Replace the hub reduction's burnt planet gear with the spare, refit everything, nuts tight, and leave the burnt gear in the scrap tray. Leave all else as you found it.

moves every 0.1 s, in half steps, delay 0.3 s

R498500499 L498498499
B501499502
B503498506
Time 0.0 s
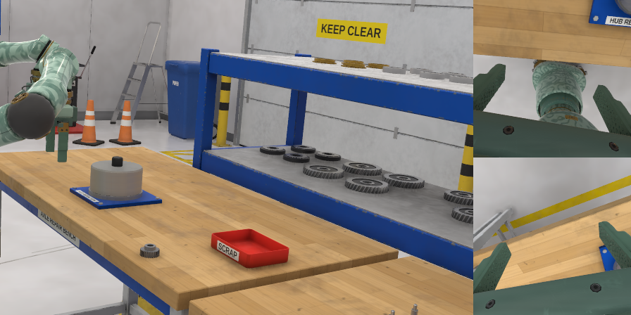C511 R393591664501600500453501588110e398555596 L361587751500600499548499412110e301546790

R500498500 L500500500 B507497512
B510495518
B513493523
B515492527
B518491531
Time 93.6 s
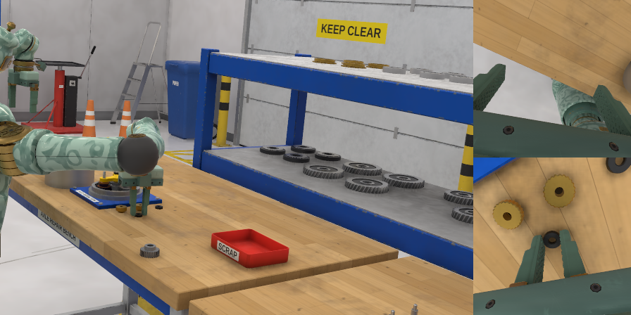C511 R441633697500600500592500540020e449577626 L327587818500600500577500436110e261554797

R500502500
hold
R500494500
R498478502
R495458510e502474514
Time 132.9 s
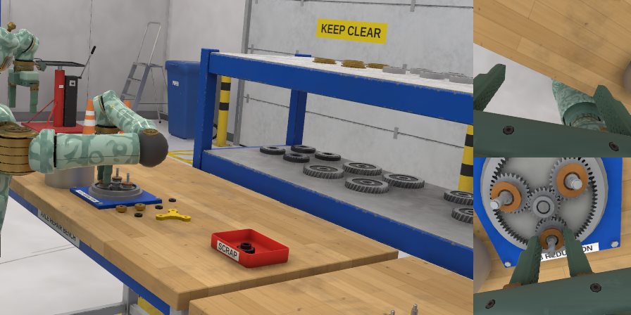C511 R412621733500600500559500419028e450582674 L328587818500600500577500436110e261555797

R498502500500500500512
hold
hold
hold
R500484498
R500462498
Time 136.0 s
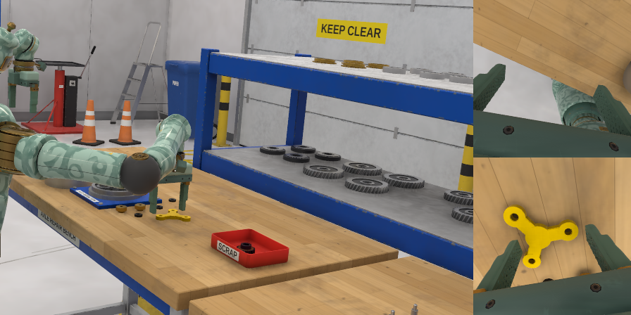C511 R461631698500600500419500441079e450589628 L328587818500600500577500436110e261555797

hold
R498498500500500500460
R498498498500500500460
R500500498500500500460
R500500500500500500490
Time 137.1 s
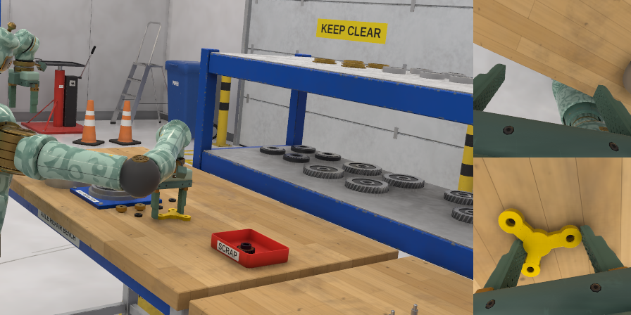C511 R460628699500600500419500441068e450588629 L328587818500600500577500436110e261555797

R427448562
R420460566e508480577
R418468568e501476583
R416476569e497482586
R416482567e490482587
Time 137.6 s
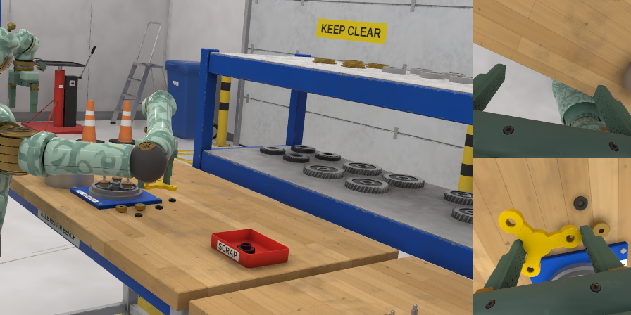C511 R446613712501600500419501441068e453582647 L328587818500600500577500436110e261555797

R418490566e486488587
R425494564e481494586
R440504548
R458510532
R480508516
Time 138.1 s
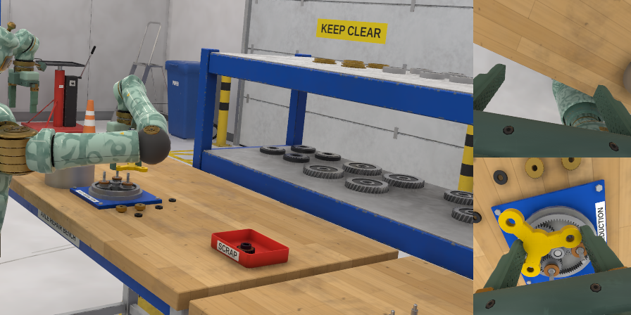C511 R423608730501600500419501441068e450578671 L328587818500600500577500436110e261555797

hold
hold
hold
hold
hold
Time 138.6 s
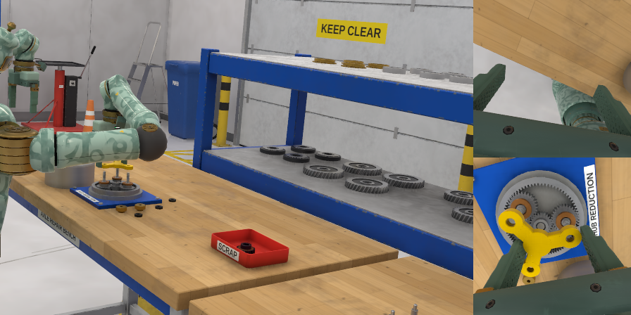C511 R416610737500600500419500441068e448579677 L328587818500600500577500436110e261555797

R500498498
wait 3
R500502500
R500508500
R498512500
R498514498
R498514498
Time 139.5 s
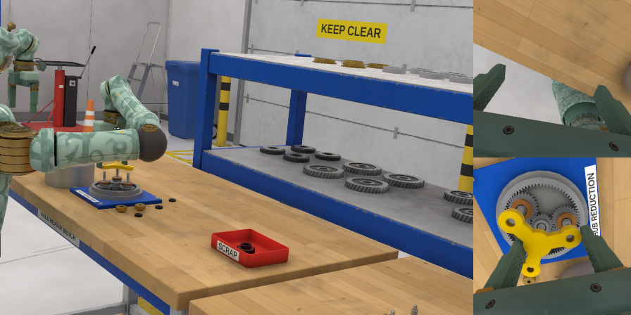C511 R416611737500600500419500441068e448580677 L328587818500600500577500436110e261555797

R500512500
R500506500
hold
hold
hold
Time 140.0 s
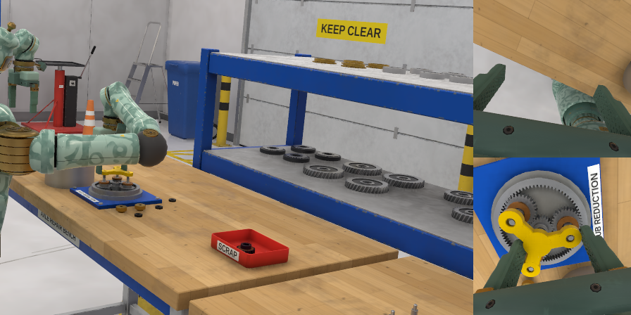C511 R416615737500600500419500441068e449583677 L328587818500600500577500436110e261555797

R500510498
R500522498
R500522498
R498514500
R498506500
hold
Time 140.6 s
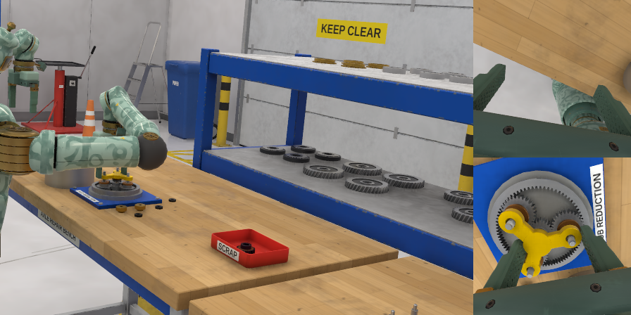C511 R416619737500600500419500441068e449585676 L328587818500600500577500436110e261555797

R500500498
hold
R500502498500500500511
hold
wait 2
R498494500
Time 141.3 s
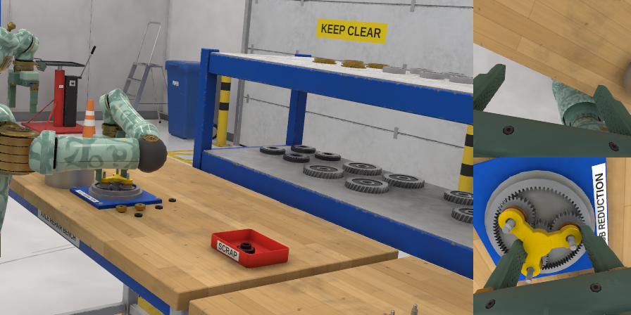C511 R416620737500600500419500441079e449586676 L328587818500600500577500436110e261555797

R498474500
R500450500
R508434501500494500500
R522432500500488500500
R554456506500484500500
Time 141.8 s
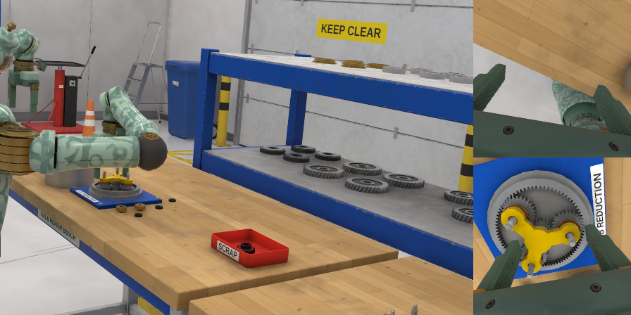C511 R416613737500600500420500440079e449582677 L328587818500600500577500436110e261555797

R585486511500482500500
R599512513500482500500
R603528511500482500460
R599540511500482498460
R593550510502482498465
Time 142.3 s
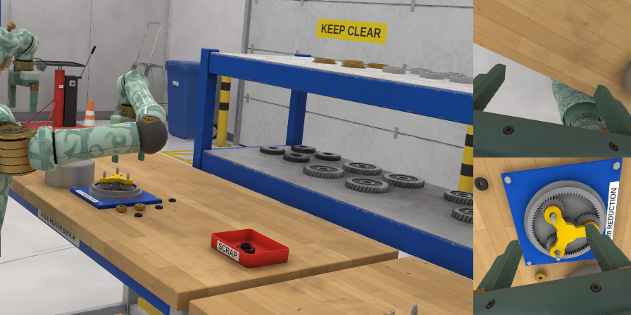C511 R433607739500600500429500430079e449573672 L328587818500600500577500436110e261555797

R584560509502482498500
R572566508500482498500
R548560505500482498500
R524548505502484498500
R508526501502490498500
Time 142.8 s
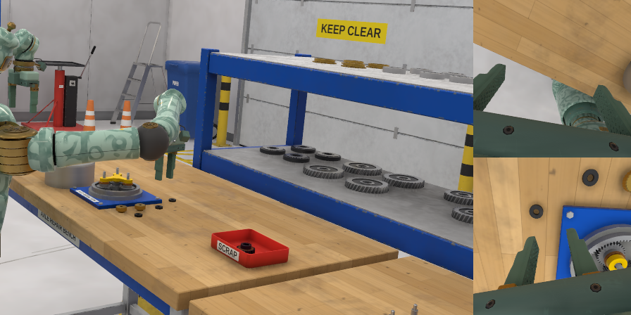C511 R458622742499600500444499417036e450579672 L328587818500600500577500436110e261555797

hold
hold
hold
R500500500
R500508500
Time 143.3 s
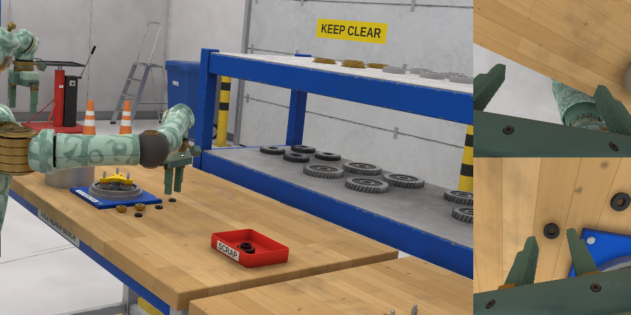C511 R460627743500600501449500414036e450582672 L328587818500600500577500436110e261555797

R500520498
R500526498
R500522498
R500514500
hold
hold
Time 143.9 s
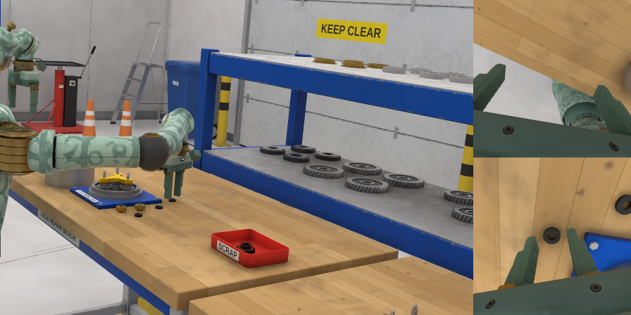C511 R461632743500600501449500414036e450585671 L328587818500600500577500436110e261555797

R498498498500500500464
hold
hold
hold
R500496500
